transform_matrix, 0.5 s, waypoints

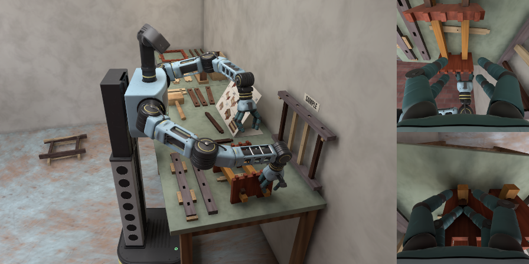R 575 -297 96, -6 22 -97, -96 -29 0, 35, tips 18 -25 131, 19 25 131, -19 8 131, -19 -8 131. L 503 -93 272, 10 -33 -94, 96 28 1, 52, tips 19 34 131, 19 -34 131, -19 -35 131, -19 34 131. Base. Camera 253 -1308 1010, 1 85 -53, 100 -2 0
right matrix: 0.281 -0.958 -0.061 0.575 -0.933 -0.287 0.216 -0.297 -0.224 -0.004 -0.975 0.096; gripper: 0.035; thumb: 0.018 -0.025 0.131; index: 0.019 0.025 0.131; middle: -0.019 0.008 0.131; ring: -0.019 -0.008 0.131
left matrix: -0.256 0.961 0.101 0.503 0.902 0.275 -0.333 -0.093 -0.348 0.005 -0.938 0.272; gripper: 0.052; thumb: 0.019 0.034 0.131; index: 0.019 -0.034 0.131; middle: -0.019 -0.035 0.131; ring: -0.019 0.034 0.131
base: 0.000 0.000 0.000

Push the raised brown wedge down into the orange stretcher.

right matrix: 0.281 -0.958 -0.066 0.575 -0.934 -0.288 0.210 -0.298 -0.220 0.003 -0.975 0.098; gripper: 0.034; index: 0.019 0.026 0.131; middle: -0.019 0.010 0.132; ring: -0.019 -0.008 0.130
left matrix: -0.256 0.961 0.100 0.504 0.902 0.275 -0.333 -0.093 -0.347 0.005 -0.938 0.272; middle: -0.019 -0.034 0.131
